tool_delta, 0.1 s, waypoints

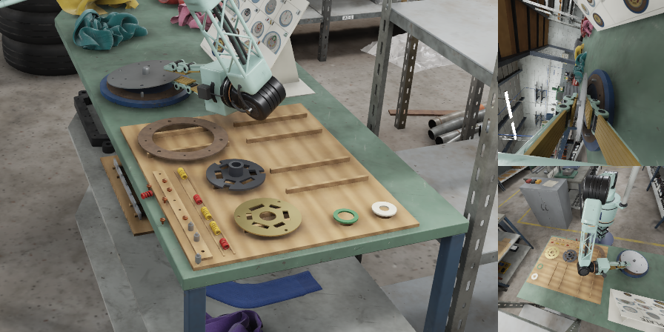R -163 849 1957, -67 16 73, 16 98 -8, 19. Base. Camera 919, 2 50 87, 100 -4 0

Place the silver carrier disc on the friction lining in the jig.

R500496498499500500501 B500500500
